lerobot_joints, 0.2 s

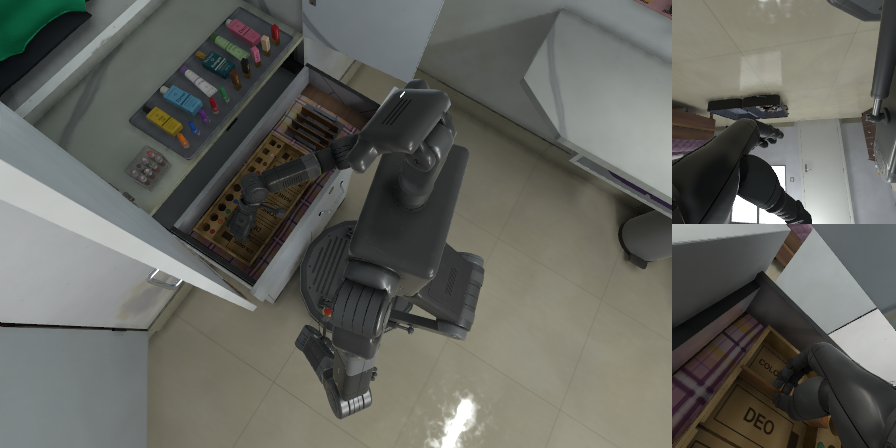R joints 33 5 -49 76 42 -62 -40, 433 66 597, 4 -6 -100, 18 98 -5, 1, tips 15 38 125, 23 54 125, 6 53 124, -10 43 56, -22 41 51. L joints -10 35 -42 70 50 -110 47, -105 311 545, -92 -21 34, 40 -45 80, 96, tips 15 12 123, 21 -106 124, 4 -106 125, -13 -107 122, -28 -104 102. Torso joints 222. Base. Camera 117 309 1815, 4 -30 -95, -94 -34 7
{"right_j1.pos": 33.5, "right_j2.pos": 5.3, "right_j3.pos": -49.3, "right_j4.pos": 76.2, "right_j5.pos": 42.0, "right_j6.pos": -61.9, "right_j7.pos": -40.0, "right_grip.pos": 1, "right_thumb_x.pos": 14.7, "right_thumb_y.pos": 38.1, "right_thumb_z.pos": 124.6, "right_index_x.pos": 22.9, "right_index_y.pos": 54.2, "right_index_z.pos": 124.8, "right_middle_x.pos": 6.2, "right_middle_y.pos": 53.4, "right_middle_z.pos": 124.1, "right_ring_x.pos": -10.1, "right_ring_y.pos": 43.2, "right_ring_z.pos": 55.9, "right_little_x.pos": -21.7, "right_little_y.pos": 41.4, "right_little_z.pos": 51.1, "left_j1.pos": -10.4, "left_j2.pos": 34.9, "left_j3.pos": -42.0, "left_j4.pos": 70.1, "left_j5.pos": 50.2, "left_j6.pos": -109.7, "left_j7.pos": 47.5, "left_grip.pos": 100, "left_thumb_x.pos": 15.1, "left_thumb_y.pos": 12.0, "left_thumb_z.pos": 123.1, "left_index_x.pos": 21.1, "left_index_y.pos": -105.7, "left_index_z.pos": 124.2, "left_middle_x.pos": 4.0, "left_middle_y.pos": -106.2, "left_middle_z.pos": 125.3, "left_ring_x.pos": -12.5, "left_ring_y.pos": -106.9, "left_ring_z.pos": 121.6, "left_little_x.pos": -28.1, "left_little_y.pos": -104.4, "left_little_z.pos": 102.2, "t1.pos": 221.6, "forward.pos": 0.0, "left.pos": 0.0, "turn_left.pos": 0.0}

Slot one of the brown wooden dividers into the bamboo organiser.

{"right_j1.pos": 33.1, "right_j2.pos": 5.1, "right_j3.pos": -49.7, "right_j4.pos": 75.2, "right_j5.pos": 41.3, "right_j6.pos": -60.6, "right_j7.pos": -40.5, "right_grip.pos": 0, "right_thumb_x.pos": 15.7, "right_thumb_y.pos": 46.1, "right_thumb_z.pos": 122.6, "right_index_x.pos": 22.9, "right_index_y.pos": 51.2, "right_index_z.pos": 123.8, "right_middle_x.pos": 6.2, "right_middle_y.pos": 49.4, "right_middle_z.pos": 122.1, "right_ring_x.pos": -10.2, "right_ring_y.pos": 43.5, "right_ring_z.pos": 55.7, "right_little_x.pos": -21.0, "right_little_y.pos": 40.5, "right_little_z.pos": 52.0, "left_j1.pos": -10.4, "left_j2.pos": 34.9, "left_j3.pos": -42.0, "left_j4.pos": 70.1, "left_j5.pos": 50.3, "left_j6.pos": -109.7, "left_j7.pos": 47.5, "left_grip.pos": 100, "left_thumb_x.pos": 15.1, "left_thumb_y.pos": 12.0, "left_thumb_z.pos": 123.1, "left_index_x.pos": 21.1, "left_index_y.pos": -105.7, "left_index_z.pos": 124.2, "left_middle_x.pos": 4.0, "left_middle_y.pos": -106.2, "left_middle_z.pos": 125.3, "left_ring_x.pos": -12.5, "left_ring_y.pos": -106.9, "left_ring_z.pos": 121.6, "left_little_x.pos": -28.1, "left_little_y.pos": -104.4, "left_little_z.pos": 102.2, "t1.pos": 221.6, "forward.pos": 0.0, "left.pos": 0.0, "turn_left.pos": 0.0}
